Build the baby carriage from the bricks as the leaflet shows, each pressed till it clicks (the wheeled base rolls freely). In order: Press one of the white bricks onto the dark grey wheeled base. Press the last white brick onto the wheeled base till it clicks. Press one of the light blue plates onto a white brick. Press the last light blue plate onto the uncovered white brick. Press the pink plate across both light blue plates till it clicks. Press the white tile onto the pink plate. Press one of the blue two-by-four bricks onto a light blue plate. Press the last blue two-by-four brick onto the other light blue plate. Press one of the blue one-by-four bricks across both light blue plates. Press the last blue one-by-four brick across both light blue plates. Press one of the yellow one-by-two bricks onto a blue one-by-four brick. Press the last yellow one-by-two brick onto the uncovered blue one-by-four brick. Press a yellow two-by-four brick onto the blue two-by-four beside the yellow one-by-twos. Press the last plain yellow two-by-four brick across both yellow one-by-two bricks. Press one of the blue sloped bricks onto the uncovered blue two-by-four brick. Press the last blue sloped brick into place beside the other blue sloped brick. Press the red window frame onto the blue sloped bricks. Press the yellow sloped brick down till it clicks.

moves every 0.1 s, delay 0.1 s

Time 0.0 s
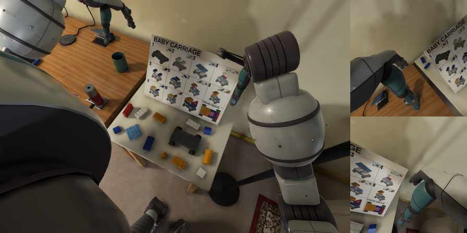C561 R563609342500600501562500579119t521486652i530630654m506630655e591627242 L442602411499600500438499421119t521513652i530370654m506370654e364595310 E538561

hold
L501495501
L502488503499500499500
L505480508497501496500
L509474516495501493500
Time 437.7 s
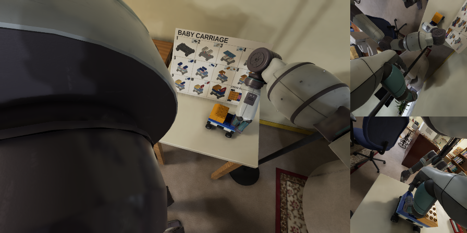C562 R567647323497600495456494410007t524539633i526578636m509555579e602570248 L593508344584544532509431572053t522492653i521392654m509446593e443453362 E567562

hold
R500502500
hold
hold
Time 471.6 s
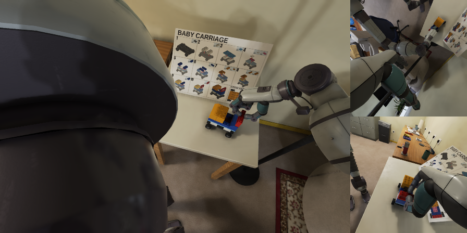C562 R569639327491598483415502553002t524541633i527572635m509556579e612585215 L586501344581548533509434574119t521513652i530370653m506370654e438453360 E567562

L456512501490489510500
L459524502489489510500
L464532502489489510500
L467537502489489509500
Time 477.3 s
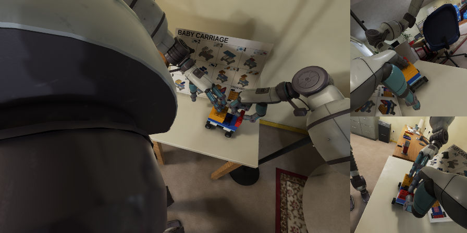C562 R569641327491598483415502553002t525542632i527571634m509556579e612586215 L535645346530592473431540560119t521513652i530370653m506370654e424529388 E567562

hold
R501506499
R501504500
R501503500 Lm500501500
R501502500
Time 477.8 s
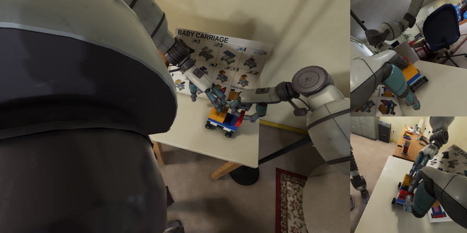C562 R569641327491598483415502553002t525541632i527571634m509556579e612586215 L535645346530591473431540560119t521513652i530370653m506369655e424529388 E567562

hold
Lm500502500
hold
hold
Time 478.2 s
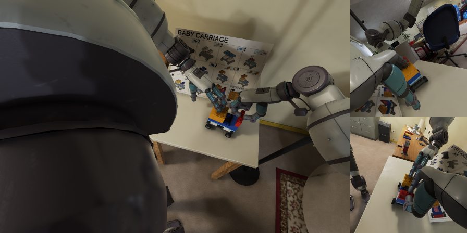C562 R569640327491598483415502553002t525541632i527571635m509556579e612586215 L535645346530592473431540560119t521514652i530370653m506369654e424529388 E567562

Rt500503500i500497499
Rt500499500i500499500
Ri500501500 Lm499502501
Rt500499500
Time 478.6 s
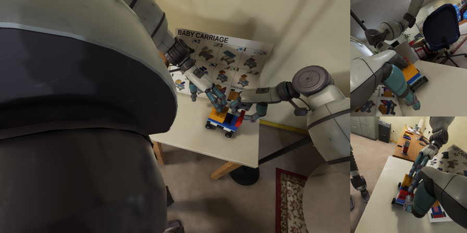C562 R569640327491598483415502553003t525540632i527572635m509556579e612586215 L535645346530592473431540560119t521514652i530370653m506369654e424529388 E567562

Rt500499500i500501500
Rt500499500i500501500
Rt500495500i499505500m500500501
Rt500492501i499510500m500499506
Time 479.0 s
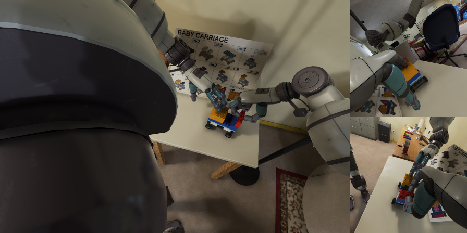C562 R569641327491598483415502553006t525539632i527573635m509556579e612586215 L535645346530591473431540560119t521514652i530370653m506369655e424528388 E567562

Rt500494501i499508500m500500507
Rt499499501m500500507
Rt499502500m500500507
Rm500499506 Lm500503500
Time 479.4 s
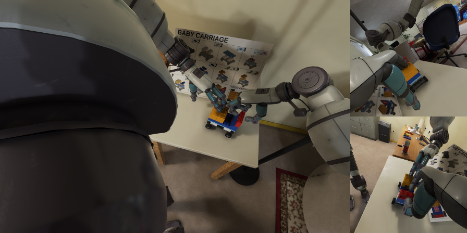C562 R569641327491598483415502553015t525533633i526582635m509556586e612586215 L535645346530592473431540560119t521514652i530370653m505369655e424529388 E567562

R500498500i500499500m500499505 L500500500
R500495500 L499497500
R500491500e503493500 L499493501
R500489500e503491500 L497489501m500499500
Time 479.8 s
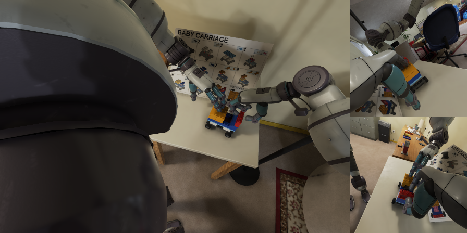C562 R569640327491598483415502553013t524534633i526582635m509555592e612586215 L535644346530592473431540560119t521514652i530370653m506372655e423528388 E567562

R500488500 L491486504m500498500
R499489500 L483485509e488480493
R499491500 L473483515e483475489
R500493500 L465481520
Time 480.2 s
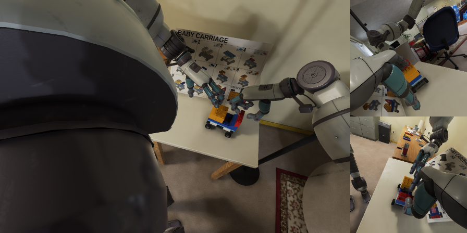C562 R569635327491598483415502553013t524534633i526581635m509555593e613583215 L530639349530592474431540560119t521514652i530370653m506370655e420522386 E567562

R500497500 L460479522
L459478522
L463480521
L469483518
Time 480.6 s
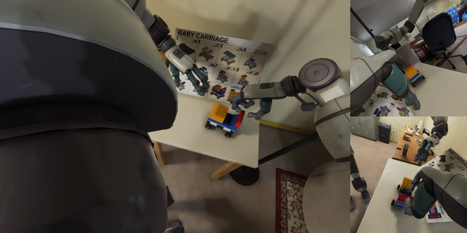C562 R569634327491598483415502553013t524534633i526581635m509555593e614583215 L514630358530592474431540560119t521514652i530370653m506370655e412508379 E567562

L477488514
L484492509
L492496505
hold
